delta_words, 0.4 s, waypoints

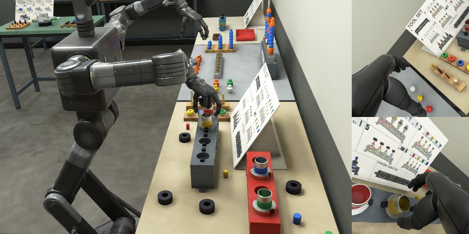R 76 658 1298, -1 99 -11, 89 -4 -46, 70, tips 15 4 124, 23 89 125, 6 89 125, -10 40 66, -22 39 60. L 50 490 1757, 0 100 0, -88 0 47, 96, tips 15 12 123, 21 -106 124, 4 -106 125, -13 -107 122, -28 -104 102. Base. Camera 832, -3 46 89, 100 7 0

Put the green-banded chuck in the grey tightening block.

R right 16 up 42 near 65 ccw 6 open 1t500500500i500500500m500500500r500500500l500500500 L right 0 tipaway 0 B500500500
